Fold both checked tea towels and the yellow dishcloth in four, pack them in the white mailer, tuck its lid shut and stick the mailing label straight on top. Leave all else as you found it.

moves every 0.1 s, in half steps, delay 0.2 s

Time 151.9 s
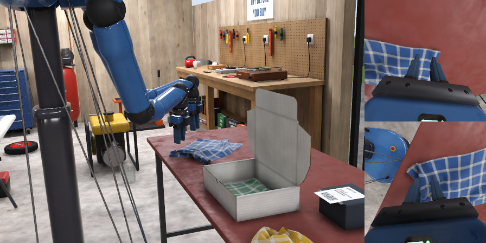C513 R493617657496599516549488587029e461566575 L508617708503600504548495588029e440568661

R588464484494502490500 L470464442506500498500
R589464491496502493504 L472464432504500499504
R585464499497500497500 L474466422
R585462505499500498503 L475466417502500499503
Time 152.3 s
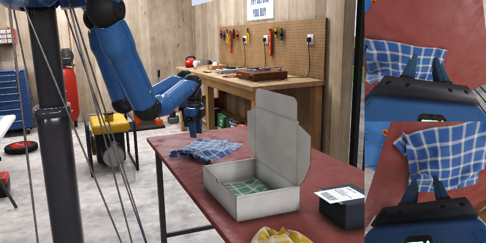C513 R514608651505599511548488587043e470562579 L501608695506599510548488587044e428572652

R585462508 L475464414502500496500
R565470506 L480472433501500494500
R529484504 L492488468
L496498493
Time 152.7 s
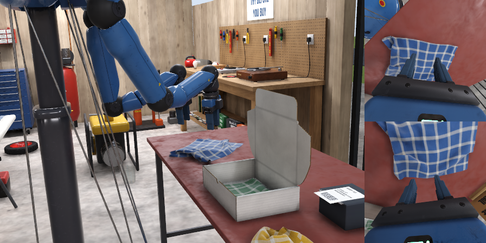C513 R533600652505599510548488587047e481554585 L495600677508599512547485587047e420573646

L500500500
hold
hold
hold
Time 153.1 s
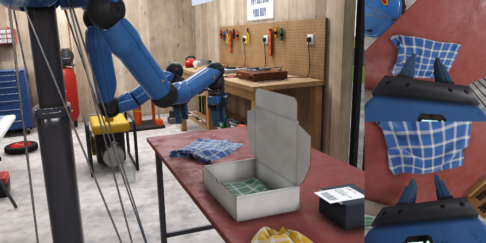C513 R535599653506599510548488587047e482554585 L495599675509599512547485587047e419573646

R499500498
hold
hold
hold
B500503500
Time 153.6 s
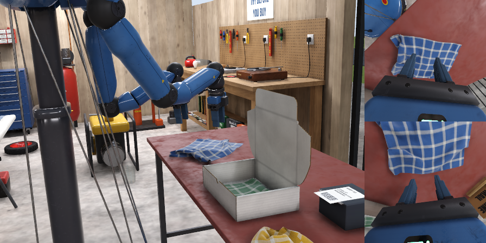C513 R535600653506599510548488587047e481554585 L495599675509599512547486587047e419573646

B499513499
L498500501 B497525498
B496532498
B496530499
B498522499
